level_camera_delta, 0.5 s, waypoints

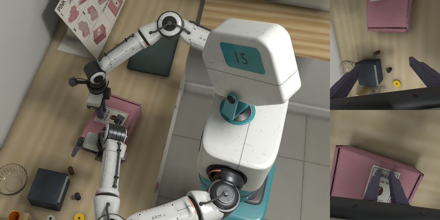R -214 1491 918, -1 100 0, 19 0 98, 22. L -213 1397 671, -35 93 14, 91 37 -17, 128. Base. Camera 2399, 2 85 53, 100 -2 0

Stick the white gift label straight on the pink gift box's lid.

R517491494500500500501 L499500500 B500500500
